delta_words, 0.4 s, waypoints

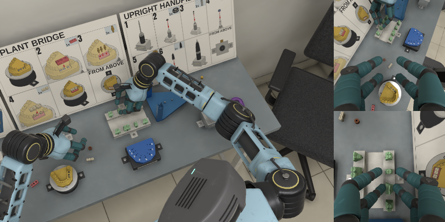R -78 1186 642, -42 89 -18, -40 -1 92, 23, tips 19 -20 131, 19 20 131, -19 14 133, -19 -14 133. L -205 1037 442, 38 82 43, 75 0 -66, 24, tips 19 20 131, 19 -20 131, -19 -20 131, -19 20 131. Base. Camera 2032, 5 88 47, 100 -6 0

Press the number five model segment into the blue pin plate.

R right 10 up 50 near 30 tipaway 0 open 1i500500500m500495498r500505498 L down 1 open 1t500500500i500500500m500500500r500500500 B500500500
